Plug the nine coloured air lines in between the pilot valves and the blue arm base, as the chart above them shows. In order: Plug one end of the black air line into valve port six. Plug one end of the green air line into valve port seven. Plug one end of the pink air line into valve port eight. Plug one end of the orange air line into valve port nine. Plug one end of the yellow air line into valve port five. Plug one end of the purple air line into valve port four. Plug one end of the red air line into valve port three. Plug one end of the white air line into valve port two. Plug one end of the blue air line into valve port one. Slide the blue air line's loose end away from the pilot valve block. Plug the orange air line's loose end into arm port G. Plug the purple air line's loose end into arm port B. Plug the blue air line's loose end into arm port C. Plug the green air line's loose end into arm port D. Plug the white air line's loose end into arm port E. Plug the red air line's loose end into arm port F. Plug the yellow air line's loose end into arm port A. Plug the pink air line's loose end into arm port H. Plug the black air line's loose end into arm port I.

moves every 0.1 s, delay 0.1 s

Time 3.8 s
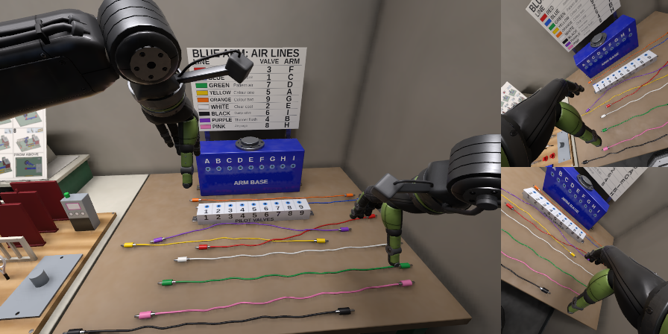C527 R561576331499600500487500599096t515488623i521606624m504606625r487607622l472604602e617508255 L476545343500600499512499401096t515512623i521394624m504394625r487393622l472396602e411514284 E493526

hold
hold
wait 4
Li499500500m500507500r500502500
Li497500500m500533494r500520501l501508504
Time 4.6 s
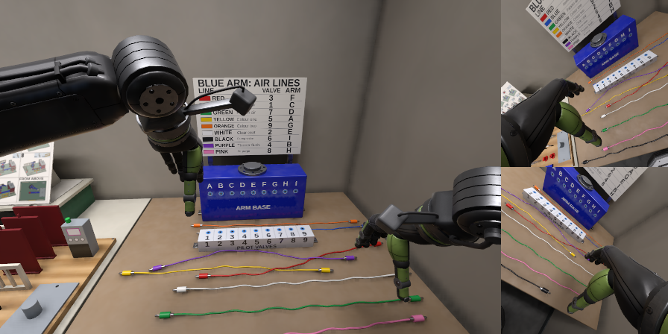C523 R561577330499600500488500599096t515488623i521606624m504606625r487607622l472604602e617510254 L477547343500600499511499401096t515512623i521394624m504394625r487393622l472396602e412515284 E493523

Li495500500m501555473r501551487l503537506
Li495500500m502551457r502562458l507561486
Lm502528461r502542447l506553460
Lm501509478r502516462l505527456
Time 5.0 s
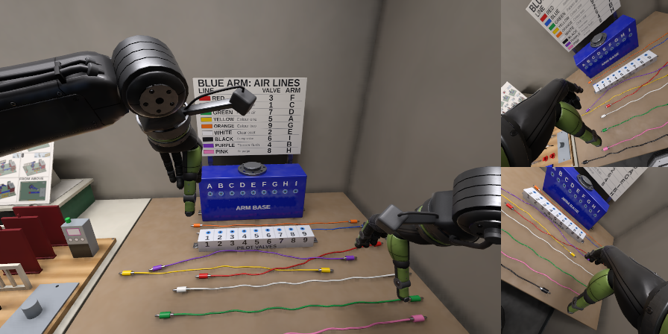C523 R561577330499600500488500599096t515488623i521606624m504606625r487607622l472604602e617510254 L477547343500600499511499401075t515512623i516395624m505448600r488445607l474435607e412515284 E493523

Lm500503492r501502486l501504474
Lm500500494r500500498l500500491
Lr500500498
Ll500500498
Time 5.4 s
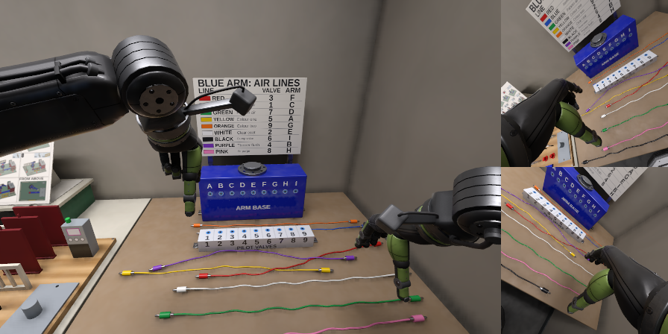C523 R561577330499600500488500599096t515488623i521606624m504606625r487607622l472604602e617510254 L477547343500600499511499401071t515512623i515395624m506457577r490461570l479461564e412515284 E493523

Rm500499500 Lr500500498l500500498
Ri498500500m500485500r500492501l500499501 Lr500500498
Ri496500500m500453485r500462496l502480507 Ll500500498
Ri495500500m501445465r502437471l505448498 Lr500499499
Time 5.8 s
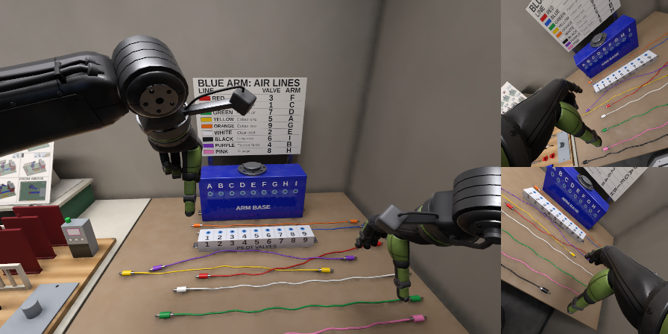C523 R561577330499600500488500599096t515488623i520606624m504597625r487601622l472603603e617510254 L477547343500600499511499401072t515512623i515395624m506456574r490461567l479461561e412515284 E493523

Rm502458453r502447450l507438471
Ri498500500m502482464r502474451l505459452
Rr501495473l502486462
Rl500500482
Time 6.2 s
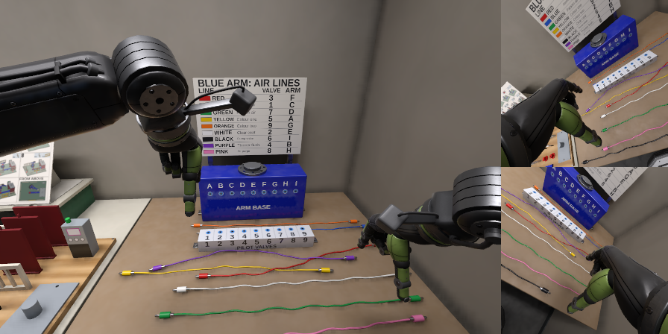C523 R561577330499600500488500599071t515488623i516604624m506544577r489540571l479538570e617510254 L477547343500600499511499401072t515512623i515395624m506456574r490460566l478461560e412515284 E493523

hold
Rr500500498l501500498
Rl501501499
Rr500501499
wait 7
Re496495498
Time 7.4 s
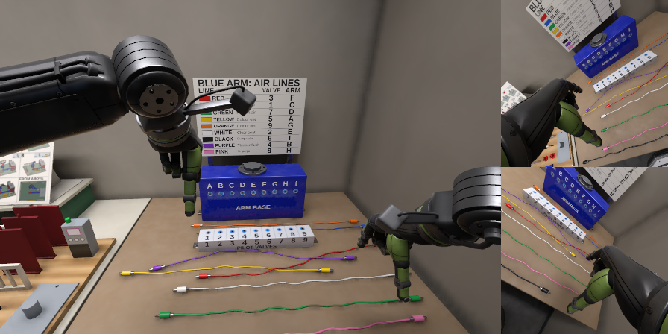C523 R561577330499600500488500599072t515488623i516605624m506543575r490540566l479539560e617510254 L477547343500600499511499401072t515512623i515395624m506456574r490460566l478461560e412515284 E493523

Re487484495
R499498498e480475493
Re476473493
Re474474494
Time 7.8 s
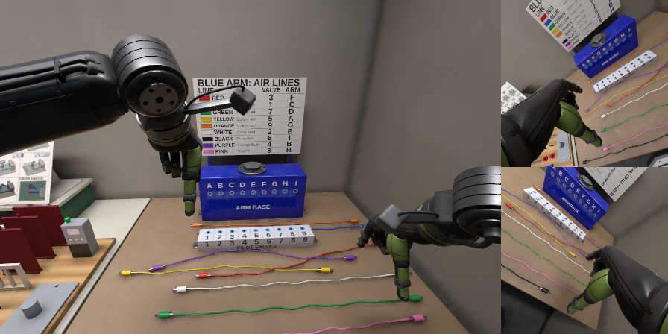C523 R561577330499600500488500599072t515488623i515605624m506543575r490540566l479539560e613504252 L477547343500600499511499401072t515512623i515395624m506456574r490460566l478461560e412515284 E493523

Re473477495
Re477481496
hold
hold
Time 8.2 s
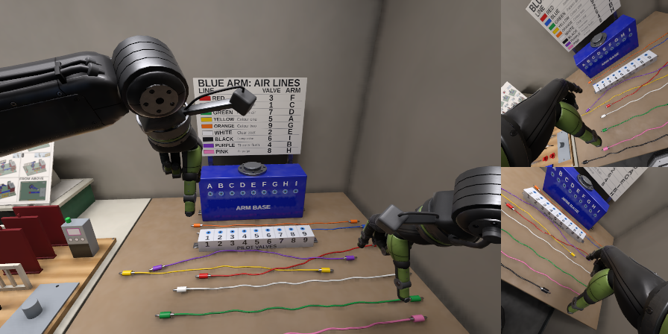C523 R561577330499600500488500599072t515488623i515605624m506543575r490540566l479539560e602494250 L477547343500600499511499401072t515512623i515395624m506456574r490460566l478461560e412515284 E493523

hold
hold
hold
hold
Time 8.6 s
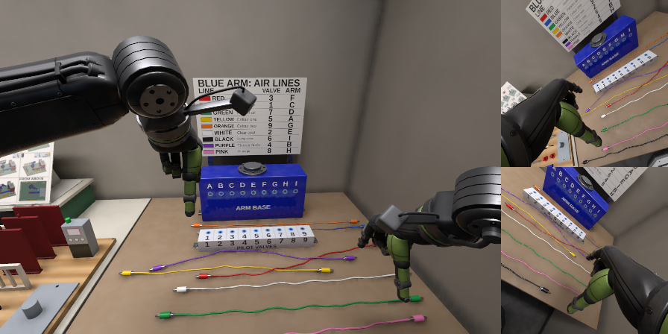C523 R561577330499600500488500599072t515488623i515605624m506543575r490540566l479539560e601493250 L477547343500600499511499401072t515512623i515395624m506456574r490460566l478461560e412516284 E493523

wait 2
R501499499500500497500t500509502i500491502 L499497495501503501500t500491502i500515502
R504499498501500493500t500512501i500489501e495497501 L498496491501506503500t500488502i500517502
R510499498501500489500t500512501i500487501e497499501 L496493485502510505500t500488501i500515501
R516500498502499487500t500511500i500489500e501501500 L495491480502513507500t500490500i500511500
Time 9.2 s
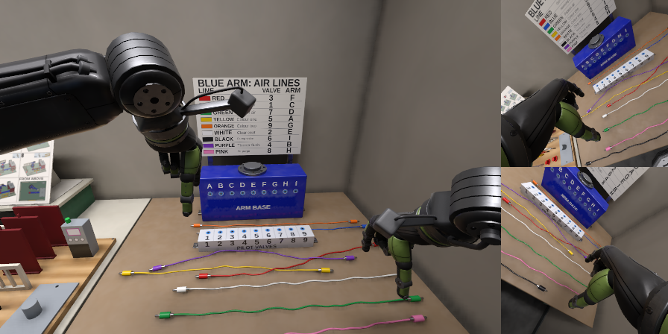C523 R563577330506600501488500599057t515498625i516595625m506543575r490540566l479539560e600493250 L476546341497600501505501400055t515503625i515409626m506456574r490460566l478461560e411515283 E493523

R517500498502499488500t500511500i500488500e507504501 L494489477503516509500t500491500i500511500
R515500498501500492500t500511500i500488500e511508501 L494489476503517509500t500490500i500511500
R508500499t500511500i500488500e508507501 L494489477502517509500t500490500i500511500
Rt500510500i500488500e503503500 L493489478502517509500t500491500i500512500
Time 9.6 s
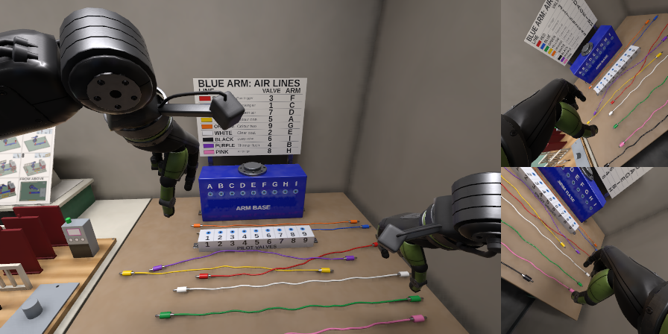C523 R570578330520598502488500599036t515510625i516581625m506543575r490540566l479539560e603494250 L474542332486599507481504402037t515491625i515423626m506456574r490460566l478461560e406514279 E493523

R500498499500500499500t500509500i500488500 L493489480502517509500t500491500i500506500
R499498498t500509500i500495500 L492490483502517509500t500491500i500505500
Rt500502500 L492490492503517508500t500490500
R499499499t501509498i501489497m500500499r500500499l500500499 L492490500503516508500t500493498i501511497m500500499r500500499l500500499
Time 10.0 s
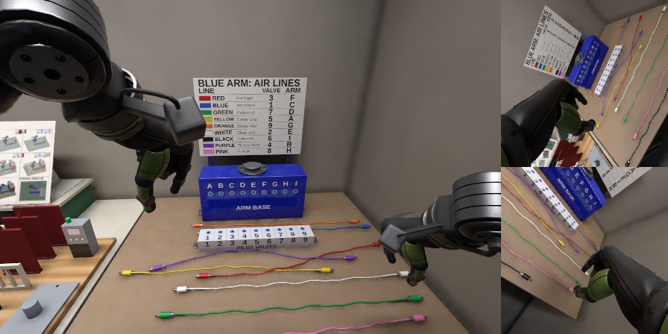C523 R571578330521598502488500599020t515522625i516569626m506543574r490540566l479539560e604495250 L470537325475595516456504410021t515480625i515431626m506456574r490460566l478461560e402514275 E493523

Rt500504500i499498500m500501500r500499500l500499500 L491490505502516509500t500496499i500501499m500500501r500500499
Rt500509498i500492498m500500499r500500499l500500499 L491490507502517509500t500498500m500500501r499500500
Rt501519495i502484495m500500497r500500497l500500498 L491490507503517509500i499495501m500500501r500500501l501500500
Rt500499501i500503501m500500501r500501500l500500501 L490490507503517509500
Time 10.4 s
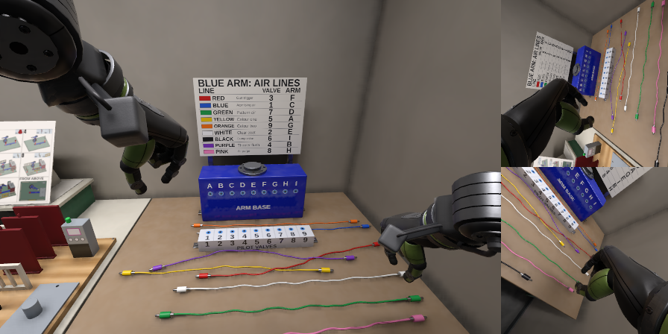C523 R571578330521598502488500599009t515529623i516562624m506543574r490540565l479539559e603495250 L467533328468591527435500424014t515474624i516434625m506456575r490460566l478461559e399515274 E493523

Rm500500501r500500501l500500501 L490490506503517509500
Rt499489503 L491489506503517509500
L491490506503517509500e497501498
L490490507503517509500
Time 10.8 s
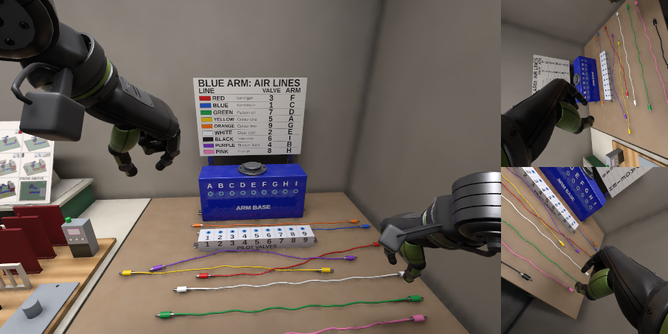C523 R571578330521598502488500599013t515527625i516567626m506543574r490540566l478539559e604495250 L463529332465585539419493442014t515474625i515433625m506456575r490460566l479461559e397518274 E493523

L490490507503517509500
L490490507503516509500
L490490506503516508500
L490490506502517509500
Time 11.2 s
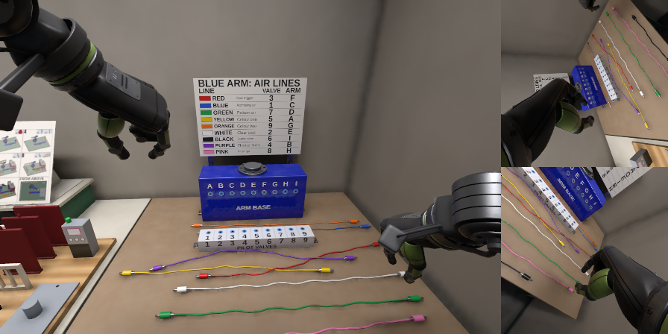C523 R571578330521598502488500599014t515526625i516567626m506543574r490540566l478539559e604495250 L459525336465578552408484463014t515474625i515433625m506456575r490460566l479461559e396519274 E493523

L490490508503517509500
L490490511503517509500
L490490519503517509500
L489490526503517509500
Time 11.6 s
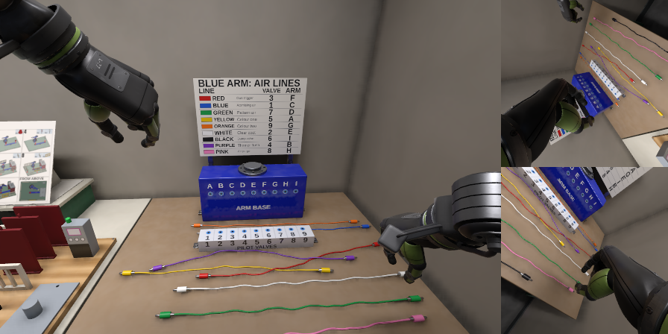C523 R571578330521598502488500599014t515526625i516567626m506543574r490540566l478539559e604495250 L455520341470572563405473487014t515474625i515433625m506456575r490460566l479461559e397520275 E493523

L488490533503517509500
L488489537503517509500e520494513
L488489538503517510500
L488489536504516510500
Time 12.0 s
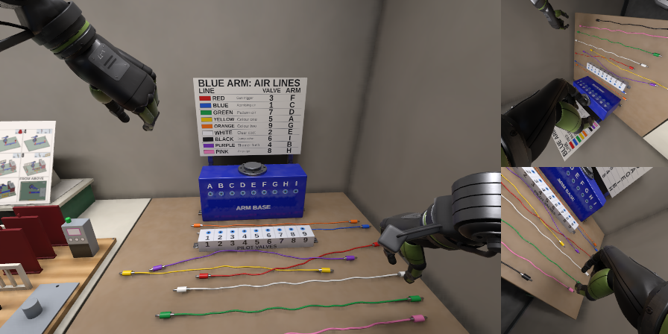C523 R571578330521598502488500599014t515526625i516567626m506543574r490540566l478539559e604495250 L450516356479566572408461509014t515474625i515433625m506456575r490460566l479461559e403520281 E493523

L488490534504515509500
L488490532503514508500
L491491525502512506500
L494494516502508505500
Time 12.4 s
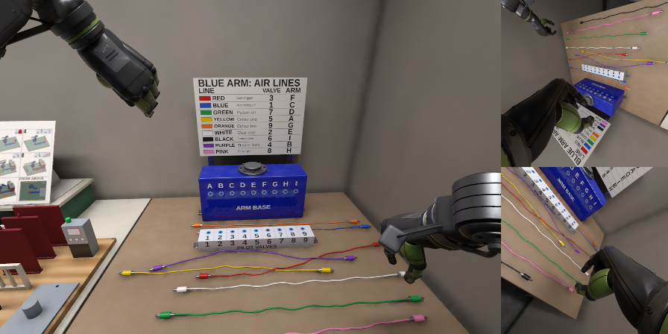C523 R571578330521598502488500599014t515526625i516567626m506543574r490540566l478539559e604495249 L446512371488561578418450527014t515474625i515433625m506456575r490460566l479461559e418516287 E493523

L496496507502504503500
hold
hold
hold
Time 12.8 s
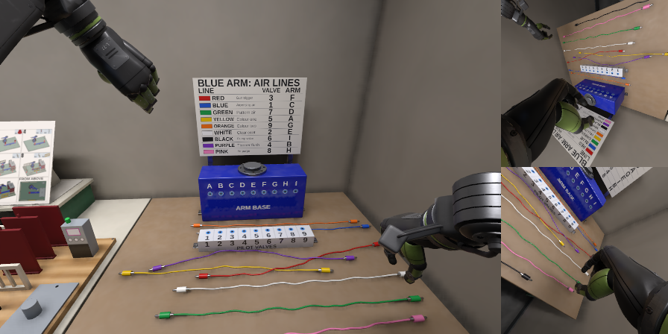C523 R571578330521598502488500599014t515526625i516567626m506543574r490540566l478539559e603495249 L445511375491560580421447531014t515474625i515433625m506456575r490460566l479461559e427513289 E493523

hold
hold
hold
R499498498 L499499498
hold
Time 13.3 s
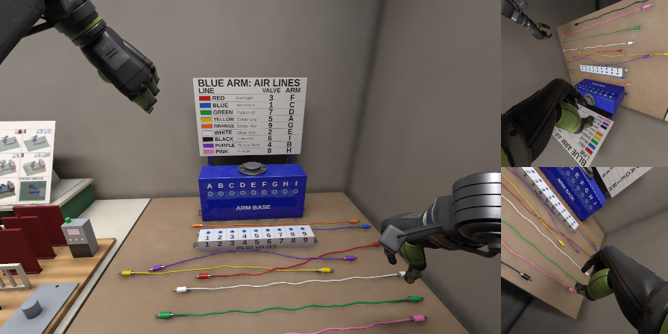C523 R571578330521598502488500599014t515526625i516567626m506543574r490540566l478539559e603495249 L445511375490560580421447531014t515474625i515433625m506456575r490460566l479461559e427513289 E493523

hold
L499499498
hold
B500503499
B500513495
B500528490
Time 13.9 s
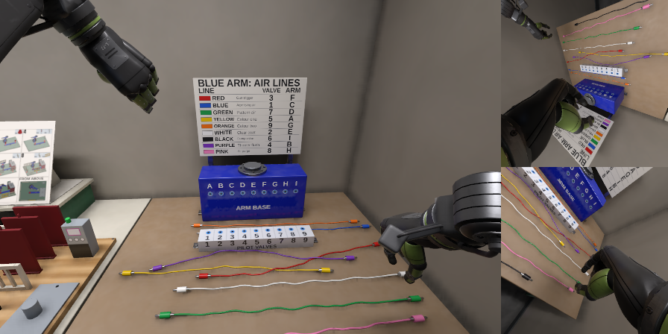C523 R570578330521598502488500599014t515526625i516567626m506543574r490540566l478539559e603495249 L445511375490560580421447531014t515474625i515433625m506456575r490460566l479461559e427513289 E493523

B500541486
B500545485
B500540486
B500527491
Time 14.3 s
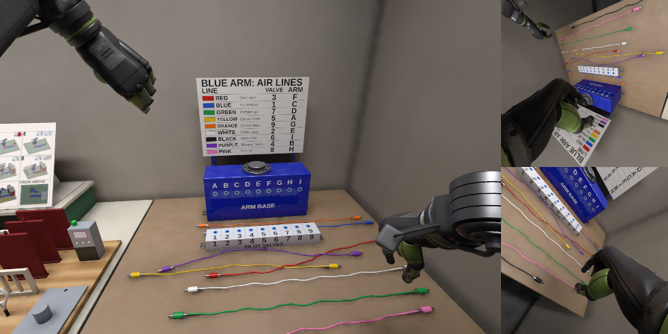C523 R569577330521598502488500599014t515526625i516567626m506543574r490540566l478539559e602494249 L443511375491560580421447530014t515474625i515433625m506456575r490460566l479461559e426513289 E493523

hold
L514497500
hold
hold
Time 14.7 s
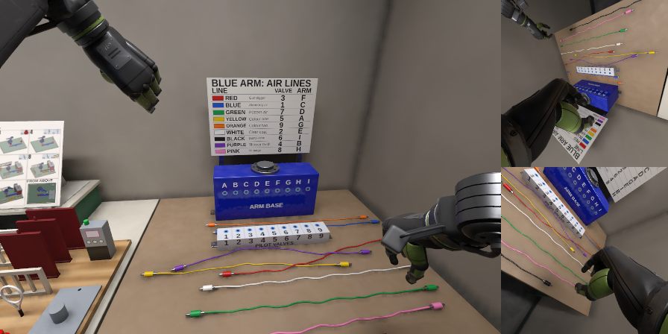C523 R572578330521598502488500599014t515526625i516567626m506543574r490540566l478539559e606495249 L446511375491560580421447531014t515474625i515433625m506456575r490460566l479461559e430512289 E493523

hold
hold
hold
hold
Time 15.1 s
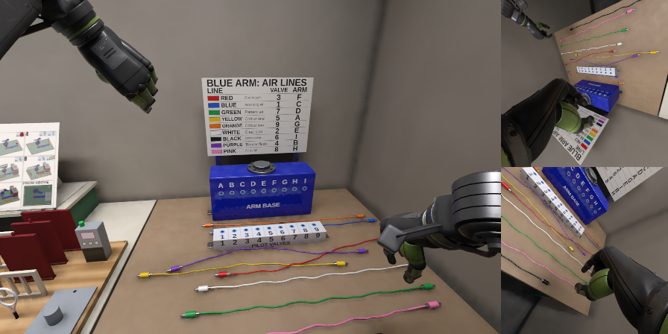C523 R570577330521598502488500599014t515526625i516567626m506543574r490540566l478539559e603495249 L444511375490560580421447530014t515474625i515433625m506456575r490460566l479461559e427513289 E493523

hold
hold
E500504
E499524
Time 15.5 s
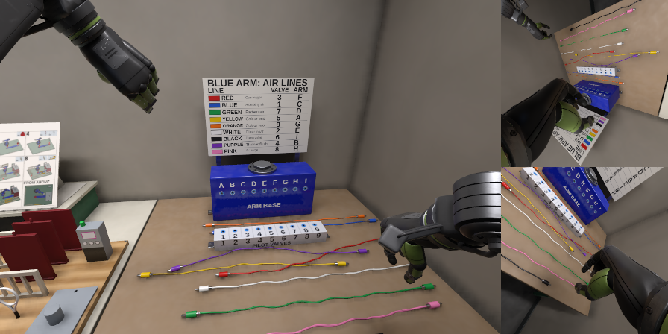C523 R570578330521598502488500599014t515526625i516567626m506543574r490540566l478539559e603495249 L445511375490560580421447531014t515474625i515433625m506456575r490460566l479461559e427513289 E493523

E497554
E496581
E495591
E496578
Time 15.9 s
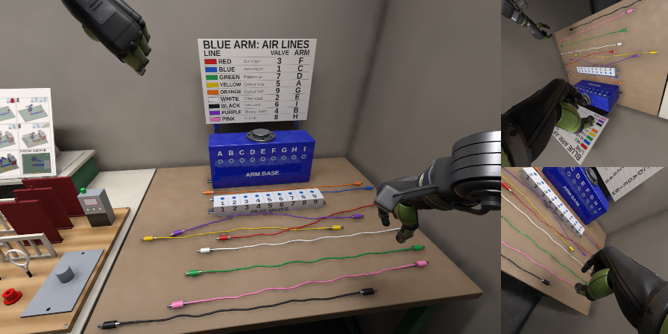C533 R570574332521598503487500599014t515526625i516567626m506543574r490540566l478539559e603491252 L443508376490560580421447530014t515474625i515433625m506456575r490460566l479461559e426509290 E493533

hold
hold
hold
hold
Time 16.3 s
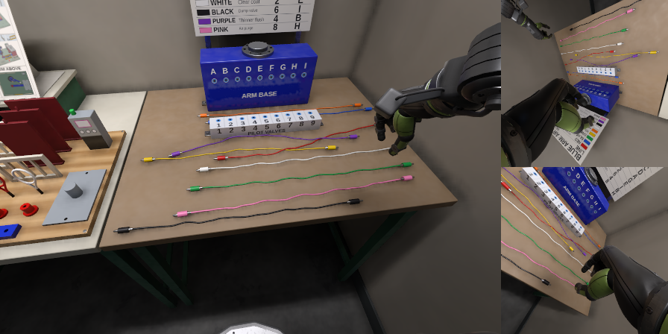C548 R568569337521598503485500599014t515526625i516567626m506543574r490540566l478539559e603486257 L441503378488560579420447528014t515474625i515433625m506456575r490460566l479461559e425504292 E492548

hold
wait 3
R498499498500501502500
R496499497500503506500
R492499496500506511500e504502497
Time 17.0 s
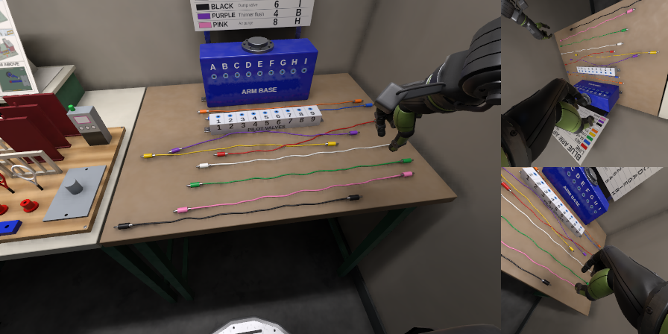C549 R568569337520598503486500599014t515526625i516567626m506543574r490540566l478539559e603486257 L441503378488560579420447528014t515474625i515433625m506456575r490460566l479461559e425504292 E492549

R489499495499510516500e504502496
R485497495498513522500e507505494
R481495495498516528500e511508492
R479491496497519533500e513510491
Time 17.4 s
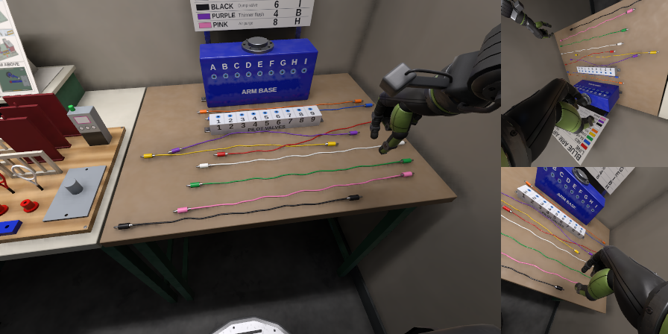C549 R562569335497600500499500600014t515526625i516567626m506543574r490540566l478539559e606488255 L441503378488560579420447528014t515474625i515433625m506456575r490460566l479461559e425504292 E492549

R477487497496521537500e514512490
R476481499495523542500e515514489
R477474501493526547500e517516489
R480468504490528551500e518518489
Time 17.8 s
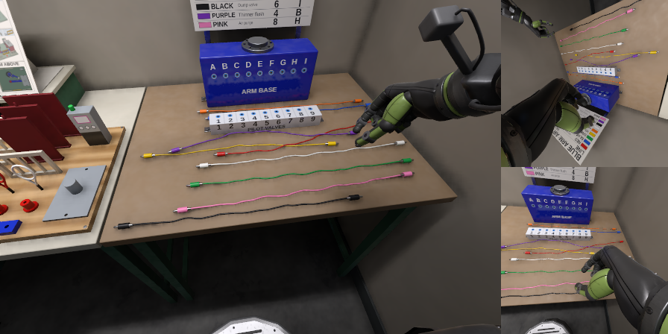C549 R551563334445584504527513595014t515526625i516567626m506543574r490540566l478539559e611493250 L441503378488560579420447528014t515474625i515433625m506456575r490460566l479461559e425504292 E492549

R485463508488528555500e518521490
R492458511486528559500e519524490
R501456513484528562500e519525491
R511457514481528564500e518527493
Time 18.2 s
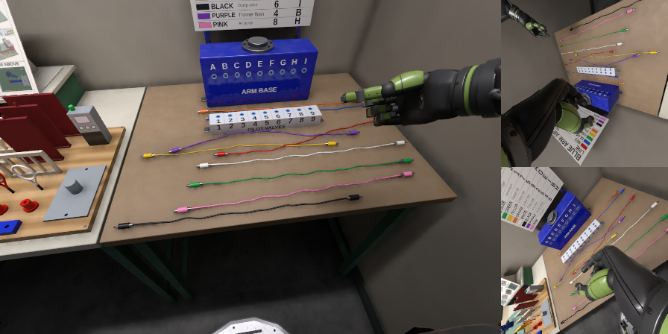C549 R543545339406522527535557575014t515526625i516567626m506543574r490540566l478539559e619501246 L441503378488560579420447528014t515474625i515433625m506456575r490460566l479461559e426504292 E492549

R521462515478526567500
R529469516477524569500
R535479516476523570500
R537491515475521570500
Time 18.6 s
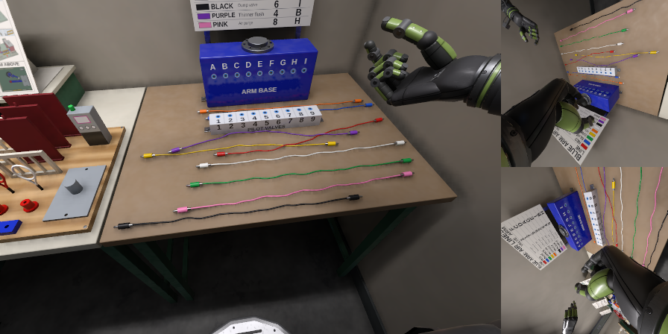C549 R553527347440454565482587545014t515526625i516567626m506543574r490540566l478539559e626513243 L441503378488560579420447528014t515474625i515433625m506456575r490460566l479461559e425504292 E492549

R538504513474519571500
R536516511474518571500
R533527509474519570500
R528538507474520568500e508533514
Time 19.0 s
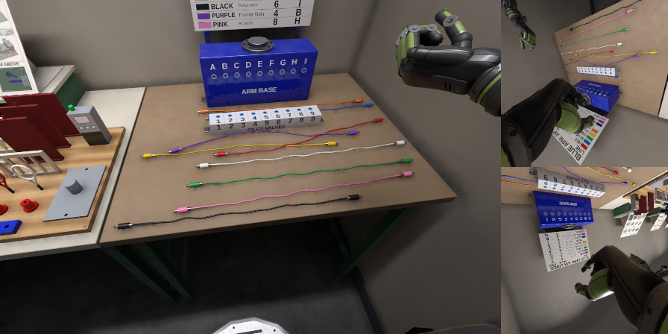C549 R573528355515462591416544533014t515526625i516567626m506543574r490540566l478539559e631526244 L441503378488560579420447528014t515474625i515433625m506456575r490460566l479461559e425504292 E492549

R521548504474522565500e507535518
R511554500473523559500e504535524
R501556496473522550500e502530526
R491553491474520542500e500524528
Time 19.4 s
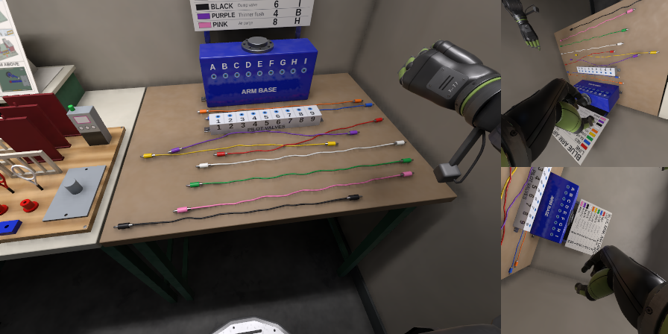C549 R584551357548533581421476556014t515526625i516567626m506543574r490540566l478539559e634540252 L441503378488560579420447528014t515474625i515433625m506456575r490460566l479461559e425504292 E492549

R484548486475519535500
R480542482475518528500
R480536480477516521500
R481528480479514516500e494507525 Le501499500
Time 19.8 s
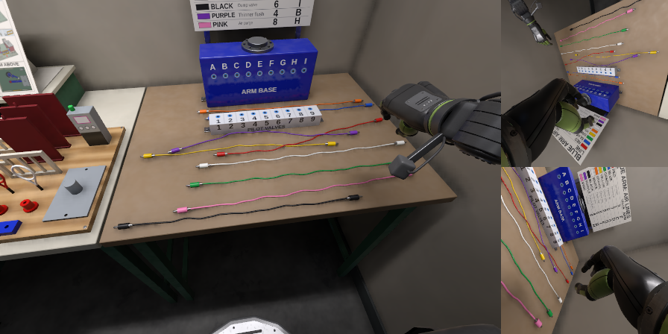C549 R578575351534582546457470585014t515526625i516567626m506543574r490540566l478539559e633549263 L441503378488560579420447528014t515474625i515433625m506456575r490460566l479461559e425504292 E492549

R483522480482512512500e494502522
R486516481484510508500e494501520
R489513483487508505500e494501517
R492509487490507503500e495500514
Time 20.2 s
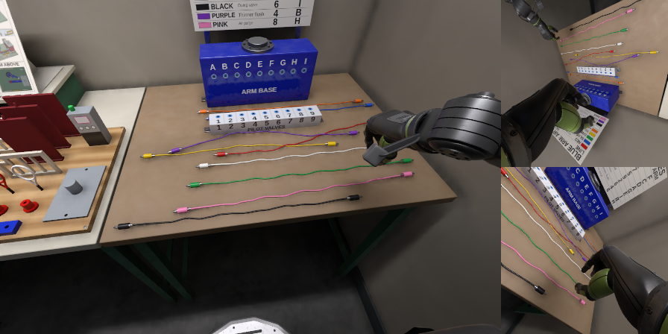C549 R570586341523596516478489597014t515526625i516567626m506543574r490540566l478539559e631551272 L441503378488560579420447528014t515474625i515433625m506456575r490460566l479461559e425504292 E492549

R494505490493505502500
R496502494496502501500
R498500497498501500500
hold
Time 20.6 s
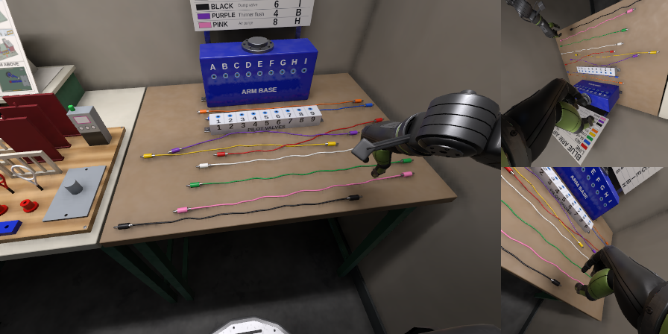C549 R568589337520598504485499599014t515526625i516567626m506543574r490540566l478539559e629551275 L441503378488560579420447528014t515474625i515433625m506456575r490460566l479461559e425504292 E492549

hold
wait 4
R498498499
hold
hold
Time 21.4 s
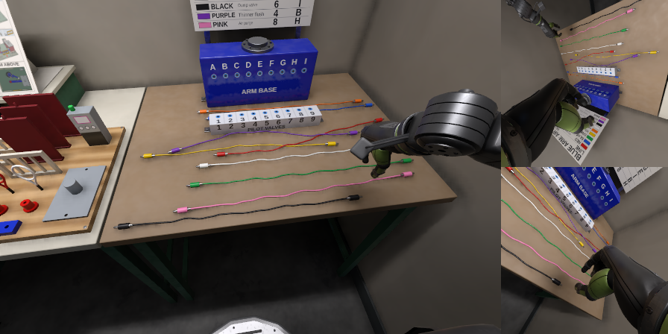C549 R568589337521598503486500599014t515526625i516567626m506543574r490540566l478539559e629551276 L441503378488560579420447528014t515474625i515433625m506456575r490460566l479461559e425504292 E492549

hold
R500506498
R500516498
R499528498
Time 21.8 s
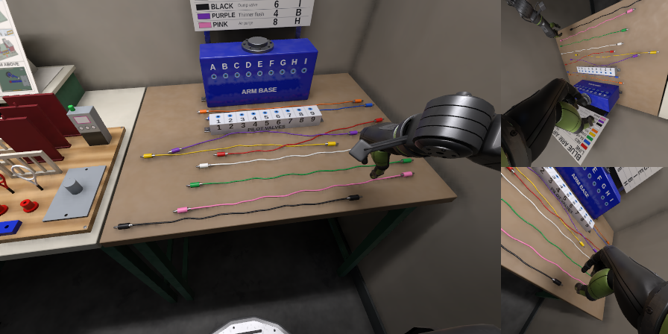C549 R568591337521598503486500599014t515526625i516567626m506543574r490540566l478539559e629551276 L441503378488560579420447528014t515474625i515433625m506456575r490460566l479461559e425504292 E492549

R499537498
R499539498501499500500
R499534498
R499523499
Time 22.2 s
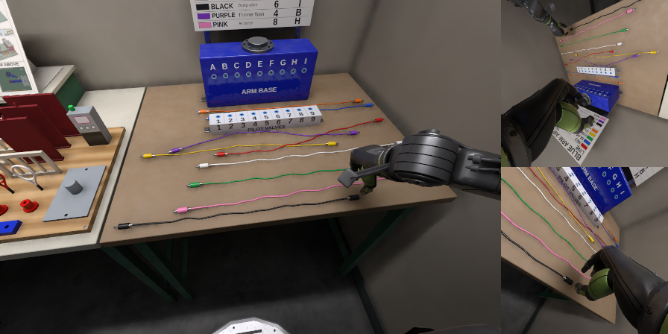C549 R568607337521598503485500599014t515526625i516567626m506543574r490540566l478539559e629554275 L441503378488560579420447528014t515474625i515433625m506456575r490460566l479461559e425504292 E492549

R499513499500500500500
hold
hold
hold
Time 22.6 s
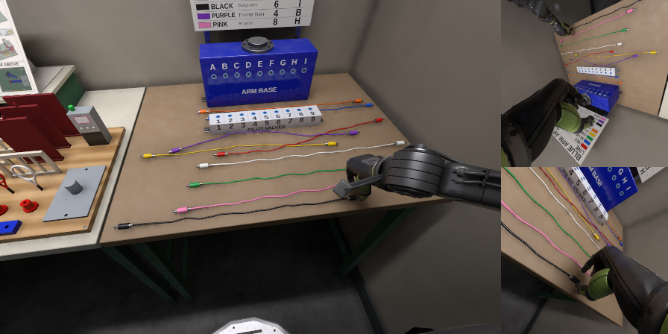C549 R568612337521598503485500599014t515526625i516567626m506543574r490540566l478539559e629556275 L441503378488560579420447528014t515474625i515433625m506456575r490460566l479461559e425504292 E492549

R499500498501500496500
R498502498501500492500
R496504498502500487500
R496504499502501484500e484511529
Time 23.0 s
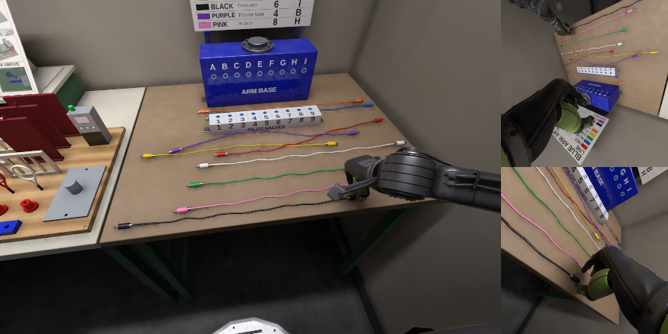C549 R568613336528596504485500599014t515526625i516567626m506543574r490540566l478539559e628557278 L441503378488560579420447528014t515474625i515433625m506456575r490460566l479461559e425504292 E492549

R496505498503501482500
R496505498503500482500
R496507497503500482500
R497509498503500482500
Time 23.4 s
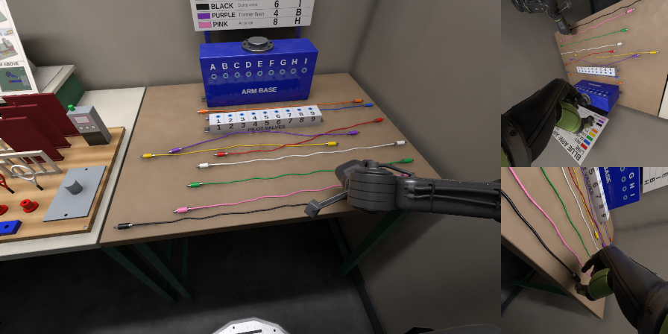C549 R567615336552585508486500599014t515526625i516567626m506543574r490540566l478539559e621563289 L441503378488560579420447528014t515474625i515433625m506456575r490460566l479461559e425504292 E492549

R497510498502500483500
R497510499502500486500
R498509499501500491500
R499507499
